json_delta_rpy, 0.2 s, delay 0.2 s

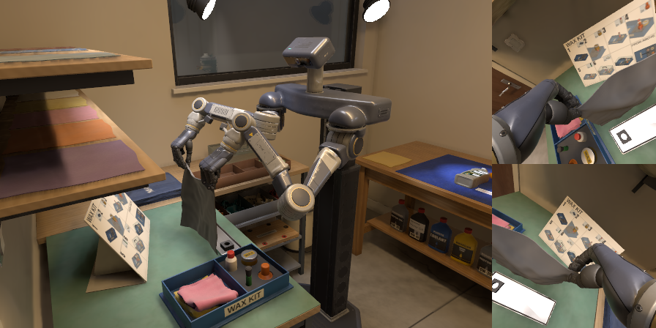R 494 -217 1101, -1 14 -99, 100 1 0, 0, tips 16 39 126, 24 51 126, 9 52 128, -10 43 56, -22 41 51. L 500 20 1101, 0 -8 -100, -100 7 0, 0, tips 16 -41 125, 24 -53 126, 7 -47 126, -10 -43 56, -22 -41 51. Base. Camera 955 988 1576, -49 -80 -35, -85 53 -3

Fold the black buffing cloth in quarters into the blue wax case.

{}
